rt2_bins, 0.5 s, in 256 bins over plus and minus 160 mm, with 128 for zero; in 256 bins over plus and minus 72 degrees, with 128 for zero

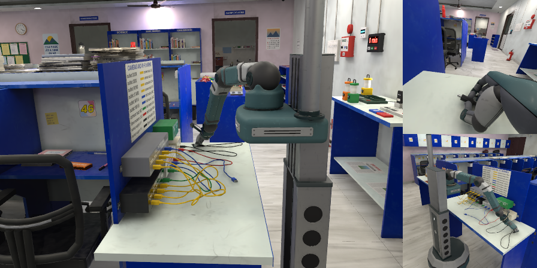R 374 -677 3, 55 -16 -82, -25 -97 2, 2, tips 18 34 106, 18 57 108, 6 44 68. Base. Camera 189 1177 546, 8 -97 -24, -100 -7 -3

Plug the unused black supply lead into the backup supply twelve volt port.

0 128 128 128 127 124 125 255 128 128 128 128 128 128 128 128 128 128 128 128
